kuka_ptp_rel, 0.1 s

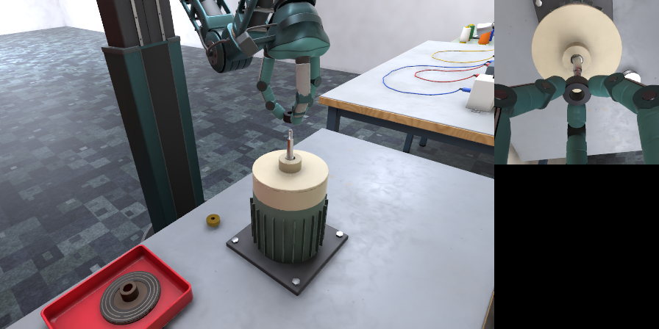R joints 23 44 95 -15 -101 -165, 552 -236 1025, 0 0 -100, -68 73 0, 20, tips 0 -20 152, 17 10 152, -13 7 152. Torso joints 666. Base. Camera 774 -670 1224, -51 68 -53, 82 57 -5

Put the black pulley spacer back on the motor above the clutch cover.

PTP_REL {A1 -0.01, A2 -0.64, A3 -0.04, A4 0.03, A5 0.65, A6 0.19}
GRIP(4.9)
